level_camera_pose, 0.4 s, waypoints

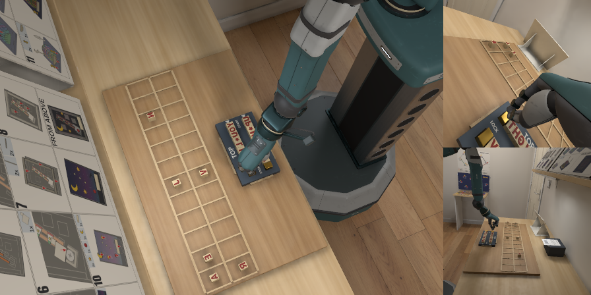R 102 1138 423, 0 100 0, -74 0 -67, 0, tips 15 41 124, 22 49 125, 6 45 63. Base. Camera 1206, 2 92 39, 100 -2 0
R525784356500600500426500433000t500500500i500500500m500500500 B500500500

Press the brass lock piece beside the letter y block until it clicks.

R532784359500600500427500431000t501509497i497492496m500501499
